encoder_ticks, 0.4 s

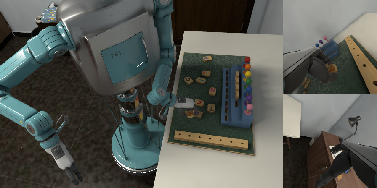R joints -31 70 19 126 48 -56 34, 366 -406 237, 0 0 -100, 100 0 0, 96, tips 15 -12 123, 21 106 124, 4 106 125. L joints 8 2 -44 95 134 109 -84, 363 165 90, 11 23 -97, -42 -87 -25, 19, tips 15 -23 124, 15 -70 125, 6 -43 67. Torso joints 465. Camera 861 -284 1086, -58 25 -77, 52 84 -12
1700,2839,2267,3486,2593,1406,2431,96,15,-12,123,21,106,124,4,106,125,2134,2074,1543,3124,3570,3287,1097,19,15,-23,124,15,-70,125,6,-43,67,465

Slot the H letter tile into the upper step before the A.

1700,2840,2268,3487,2594,1405,2432,96,15,-12,123,21,106,124,4,106,125,2105,2141,1579,3123,3408,3265,1393,4,16,-35,121,16,-58,122,6,-44,63,465
